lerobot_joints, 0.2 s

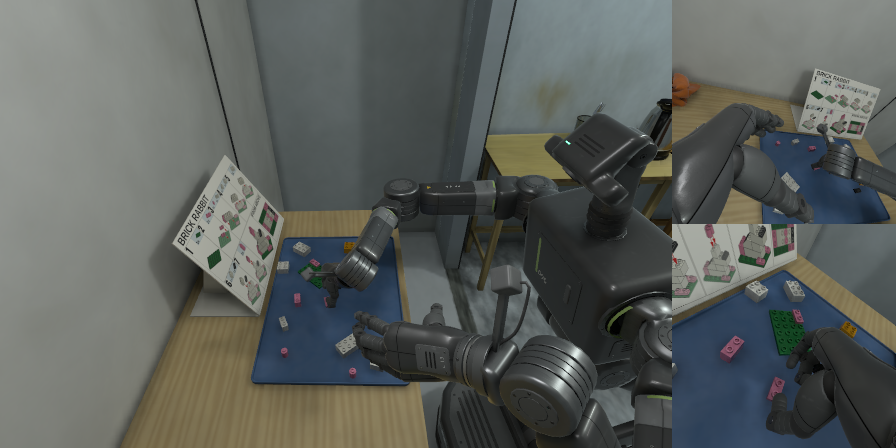R joints 96 18 -85 81 51 -115 141, 612 -143 34, 23 2 -97, 13 -99 1, 20, tips 16 23 107, 17 71 108, 6 43 74, -10 40 66, -21 39 60. L joints 86 54 -28 109 93 -77 75, 500 167 336, 0 -84 -54, -100 -3 4, 96, tips 15 12 123, 21 -106 124, 4 -106 125, -13 -107 122, -28 -104 102. Torso joints 165. Camera 597 504 789, -3 -78 -62, -99 8 -6
{"right_j1.pos": 96.2, "right_j2.pos": 18.2, "right_j3.pos": -85.2, "right_j4.pos": 81.2, "right_j5.pos": 51.4, "right_j6.pos": -115.3, "right_j7.pos": 141.0, "right_grip.pos": 20, "right_thumb_x.pos": 16.3, "right_thumb_y.pos": 22.8, "right_thumb_z.pos": 106.9, "right_index_x.pos": 16.7, "right_index_y.pos": 71.5, "right_index_z.pos": 107.6, "right_middle_x.pos": 6.0, "right_middle_y.pos": 43.5, "right_middle_z.pos": 74.2, "right_ring_x.pos": -9.8, "right_ring_y.pos": 40.3, "right_ring_z.pos": 66.2, "right_little_x.pos": -20.9, "right_little_y.pos": 38.9, "right_little_z.pos": 59.9, "left_j1.pos": 86.4, "left_j2.pos": 53.6, "left_j3.pos": -28.3, "left_j4.pos": 108.8, "left_j5.pos": 92.6, "left_j6.pos": -76.8, "left_j7.pos": 75.4, "left_grip.pos": 100, "left_thumb_x.pos": 15.0, "left_thumb_y.pos": 11.9, "left_thumb_z.pos": 123.1, "left_index_x.pos": 21.1, "left_index_y.pos": -105.6, "left_index_z.pos": 124.2, "left_middle_x.pos": 4.0, "left_middle_y.pos": -106.2, "left_middle_z.pos": 125.3, "left_ring_x.pos": -12.6, "left_ring_y.pos": -106.9, "left_ring_z.pos": 121.5, "left_little_x.pos": -28.1, "left_little_y.pos": -104.4, "left_little_z.pos": 102.2, "t1.pos": 164.9}

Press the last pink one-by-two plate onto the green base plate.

{"right_j1.pos": 96.2, "right_j2.pos": 18.4, "right_j3.pos": -85.0, "right_j4.pos": 81.4, "right_j5.pos": 51.5, "right_j6.pos": -115.2, "right_j7.pos": 141.1, "right_grip.pos": 20, "right_thumb_x.pos": 16.1, "right_thumb_y.pos": 23.5, "right_thumb_z.pos": 106.2, "right_index_x.pos": 16.5, "right_index_y.pos": 71.6, "right_index_z.pos": 107.6, "right_middle_x.pos": 6.0, "right_middle_y.pos": 43.5, "right_middle_z.pos": 74.3, "right_ring_x.pos": -9.9, "right_ring_y.pos": 40.3, "right_ring_z.pos": 66.3, "right_little_x.pos": -20.6, "right_little_y.pos": 39.0, "right_little_z.pos": 60.0, "left_j1.pos": 86.5, "left_j2.pos": 53.6, "left_j3.pos": -28.3, "left_j4.pos": 108.8, "left_j5.pos": 92.6, "left_j6.pos": -76.8, "left_j7.pos": 75.4, "left_grip.pos": 100, "left_thumb_x.pos": 15.0, "left_thumb_y.pos": 11.9, "left_thumb_z.pos": 123.1, "left_index_x.pos": 21.1, "left_index_y.pos": -105.6, "left_index_z.pos": 124.2, "left_middle_x.pos": 4.0, "left_middle_y.pos": -106.2, "left_middle_z.pos": 125.3, "left_ring_x.pos": -12.6, "left_ring_y.pos": -106.9, "left_ring_z.pos": 121.5, "left_little_x.pos": -28.1, "left_little_y.pos": -104.4, "left_little_z.pos": 102.2, "t1.pos": 164.8}
